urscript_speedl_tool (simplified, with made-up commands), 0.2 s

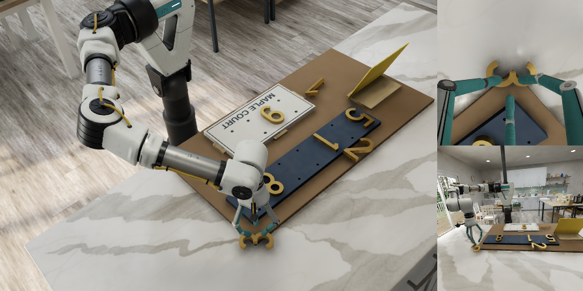R -4 1109 748, 1 100 0, -86 1 51, 31, tips 0 -22 199, 19 11 200, -19 11 200. Base. Camera 1177, -7 71 70, 100 10 0

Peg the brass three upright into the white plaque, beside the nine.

speedl(in_tool([0.008, 0.014, 0.062, -0.06, 0.03, 0.04]), a=5)
rq_move(209)
set_thumb([0.000, 0.000, 0.000])
set_index([0.000, 0.000, 0.000])
set_middle([0.000, 0.000, 0.000])
set_base([0.000, 0.000, 0.00])
